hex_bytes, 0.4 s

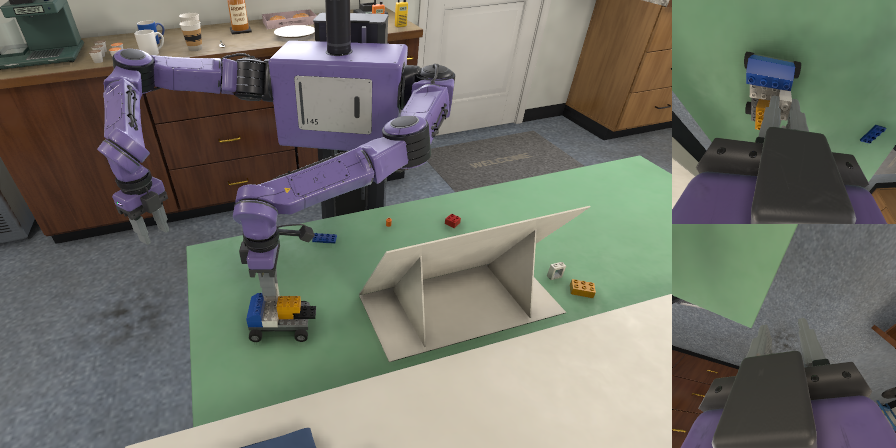R -440 634 800, 0 100 0, -57 0 -82, 41. L -164 688 672, -1 100 1, 2 -1 100, 15. Base. Camera 787, -2 62 79, 100 3 0

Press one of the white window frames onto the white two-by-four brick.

8008008008008008009187FC7FA85C8307FA800EF0800800800
